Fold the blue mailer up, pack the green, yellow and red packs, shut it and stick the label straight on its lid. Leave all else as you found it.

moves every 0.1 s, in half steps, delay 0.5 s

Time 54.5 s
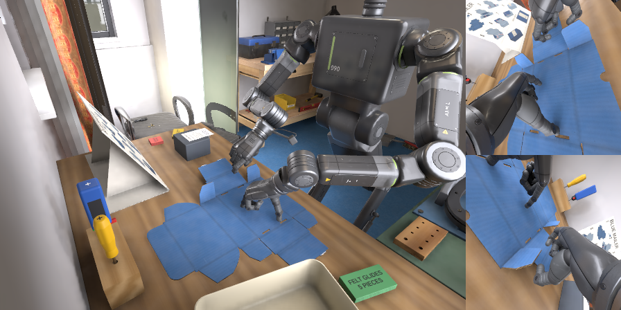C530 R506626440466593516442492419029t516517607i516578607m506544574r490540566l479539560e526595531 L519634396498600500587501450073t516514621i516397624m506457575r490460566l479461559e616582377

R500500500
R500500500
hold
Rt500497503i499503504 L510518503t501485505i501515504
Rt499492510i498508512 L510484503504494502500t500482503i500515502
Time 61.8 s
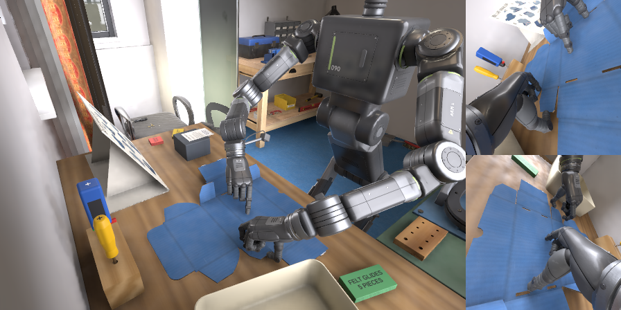C530 R508634409500600498517498402074t515484622i515603624m506544574r490540566l479539560e515582510 L514634360473596495586522453031t514486607i516422608m506457574r490459566l479461560e616581376

Rt498508501 L459504556509500513500
L464508547507498511500e488516519
L468518545505500508500
Rt496508501 L471532539
Rt495508501i502487503 L477542530
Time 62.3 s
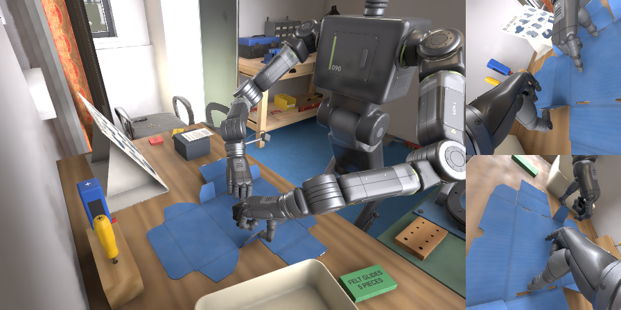C530 R508634410500600498517498401074t514484622i515603624m506544574r490540566l479539560e515582510 L508625369469595497584526453029t515483607i516422608m506457574r490459566l479461560e616580375

Rt496508501 L487514515t500501500
Rt496508502 L500472498
L514448477498500498500
L525454464495500492500t499501500
Rt496509502 L530460455495500490500
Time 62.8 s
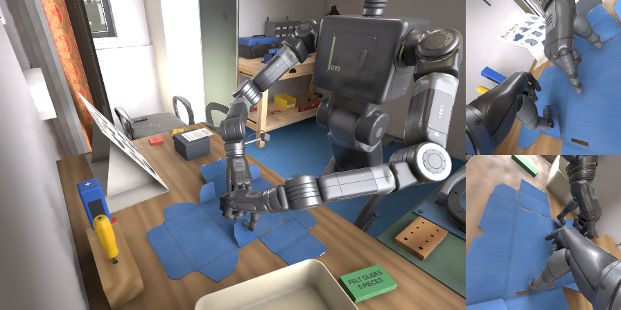C530 R507634410500600499517499401074t515485621i515604624m506544574r490540566l479539560e515582510 L499630381462593501582534455028t517482606i516422608m506457574r490459566l479461560e611584382

L530462455495500488500
Ri501488503 L519476468
L507490485
Rt496508501
hold
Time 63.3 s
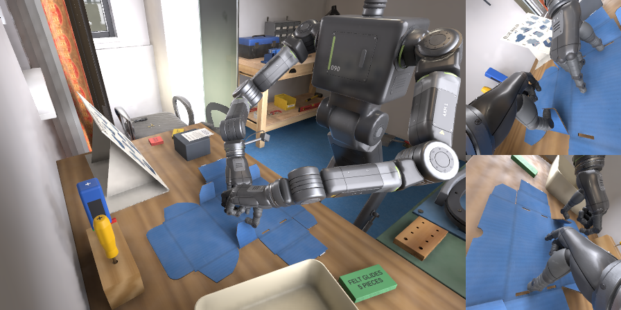C530 R507634409500600498517498401075t515484621i516603624m506544574r490540566l479539560e515582510 L502622377465594499583531454029t517483607i516422608m506457574r490459566l479461560e612582379

hold
Rt497508501 L498500500
hold
L496500502
hold
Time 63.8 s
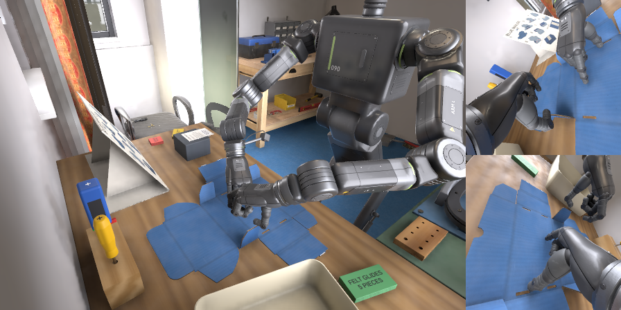C530 R508634410500600498517498401074t515485621i515604624m506544574r490540566l479539560e515582510 L506618371469595497585527454029t516484607i516422608m506457574r490459566l479461560e615578375

Ri502487503
hold
Rt498508502
hold
R501528510
hold
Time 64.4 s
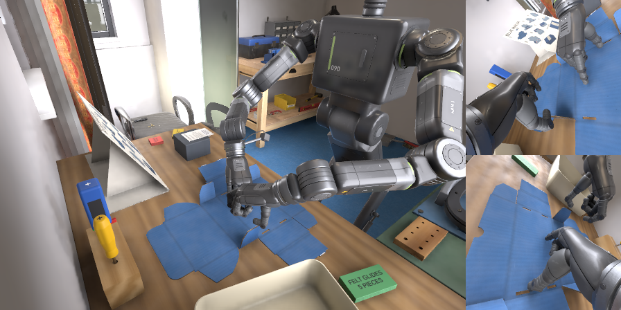C530 R507634410500600499517499401074t515485621i515604624m506544574r490540566l479539560e515582510 L506618372469595497585527454029t516484607i516422608m506457574r490459566l479461560e615578375

Rt498510502 L525500506502500496500
Rt498509502 L564502518503502492500
L592506524505504490500
L601506527507506489500e590494478
Ri501487503 L601506529507506489500
L601506529509506489500
L597508528509506489500
L595514528507506487500
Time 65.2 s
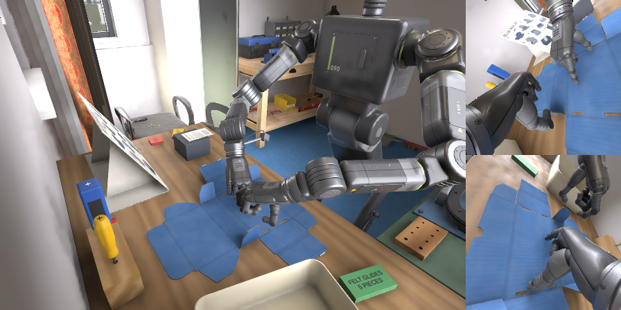C530 R507634410500600499517499402074t515485621i516604624m506544574r490540566l479539560e515582510 L514619374472596499585524453029t516484607i516422608m506457574r490459566l479461560e620579373

Rt498508501 L576540523505504488500
L543572514501502490500
L519584508499502492500
Rt498508502 L502570504497502492500
L492544505
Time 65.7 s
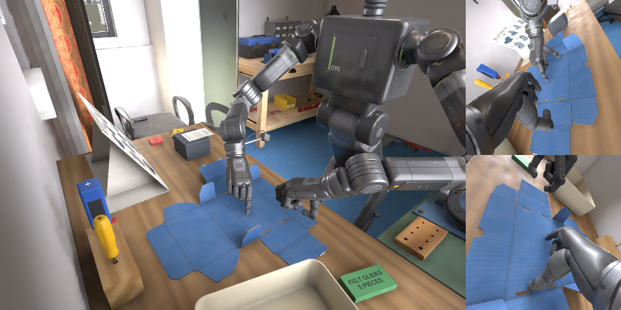C530 R508634410500600498517499402074t515485621i515604624m506544574r490540566l479539560e515582510 L542621382481598506585519451029t516484607i516422608m506457574r490459566l479461560e644576369

Ri502487503 L487518511
Rt499509502 L489506515
L491502513502500502500
Ri503488503 L493496509504500504500
Rt499508501 L493490509505500506500
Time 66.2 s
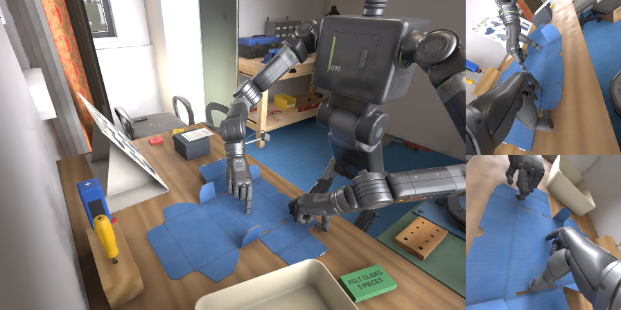C530 R508634410500600499517499402074t514485621i515604624m506544574r490540566l479539560e515582510 L551637385489599506585513449029t516484607i516422608m506457574r490459566l479461560e651579372

L493484509505500506500
Rt498508502 L493480509505500506500t502498499
L491478511t503497499
L489478511502498502500
Ri502488503 L494486503t502496498
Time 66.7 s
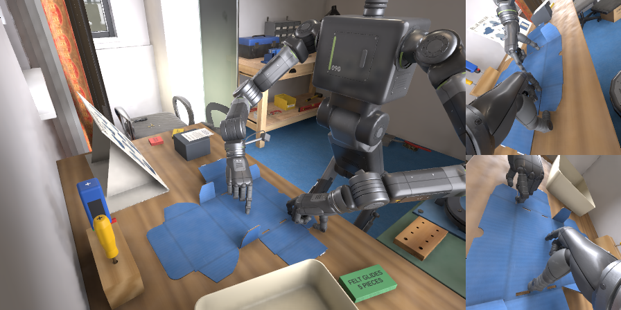C530 R508634410499600498517499402074t514485621i515604624m506544574r490540566l479539560e515582510 L550637386488599506585513449031t514485607i516422608m506457574r490459566l479461560e650580372

Rt500509502 L508502481498500498500t500499500
Rt500508502 L512520479497500494500t499501500
L505532490497500492500
Rt501507501 L494528505497500494500
Rt501507501 L489514511
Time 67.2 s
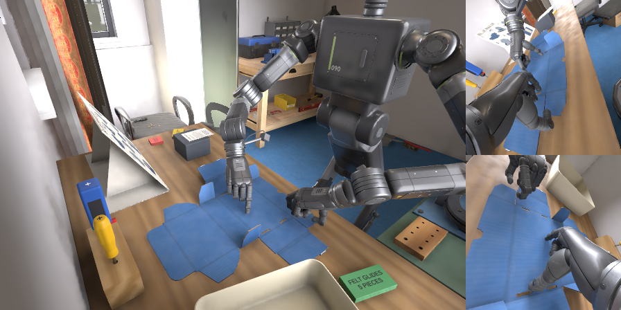C530 R507634410500600498517498402074t513485621i516603624m506544574r490540566l479539560e515582510 L549632388485598509584517449029t517483607i516422608m506457574r490459566l479461560e651579372

L489500513500500504500
L493492511507500511500
Rt501508502 L493480511509500515500
L489468513509500515500
L484460522507500511500
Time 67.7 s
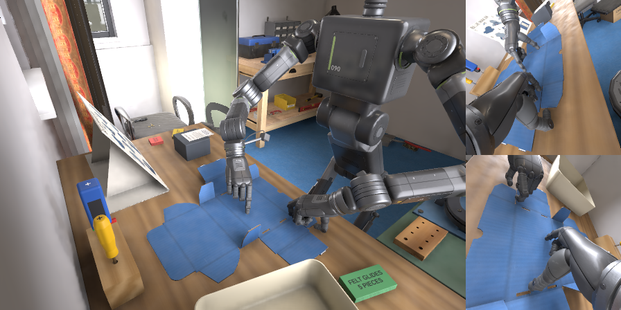C530 R507634410499600498517499402073t513485621i516604624m506544574r490540566l479539560e514582510 L550637385489599507585513449029t516484607i516422608m506457574r490459566l479461560e650579372

Rt502508502 L477458530
Rt503507502 L469462541504500504500t502497499e485496493
L462470550t501496499e476502498
L459484554505500506500t501495499
Rt506506501 L457500560509500511500t500495498
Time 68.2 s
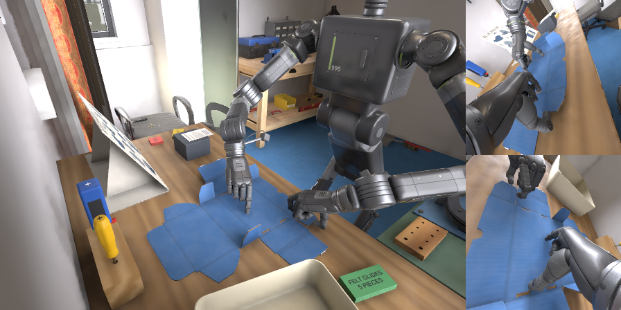C530 R507634410499600498518498402073t513486621i516603624m506544574r490540566l479539560e514582510 L549634387480597511584522450031t515486608i516422608m506457574r490459566l479461560e653580373

Rt506505501 L459524556509500511500t499497499
Rt507505501 L464540547507500509500t499502501
L468536541t499502501
Rt507505501 L475542534
L486518519t500502501
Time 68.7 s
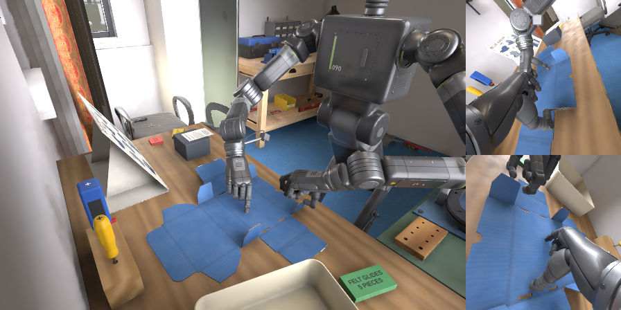C530 R507634410499600498517498402071t511487621i515601625m506544574r490540566l479539560e515581510 L542622397475596514582528450027t517482606i516422608m506457574r490459566l479461560e649579372

L500478502t500502500
Rt507505501 L512452481498498498500
Rt508504501 L521450466497500494500
L526456456495500490500
L530462453495500488500
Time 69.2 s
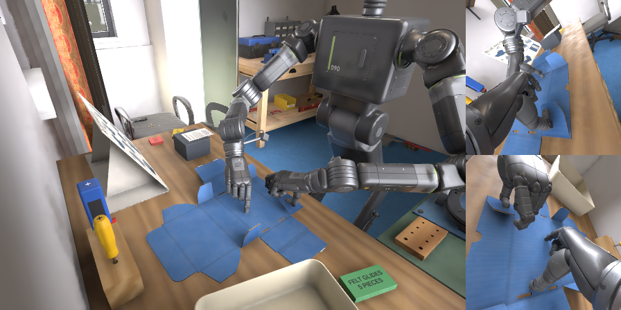C530 R507634410499600498518498402071t513487621i516601625m506544574r490540566l479539560e514581510 L534632408471594518580534451028t516483607i516422608m506457574r490459566l479461560e643587378

Rt508505501i501490502 L525472464495500490500
Rt509505501
hold
hold
Rt509505501
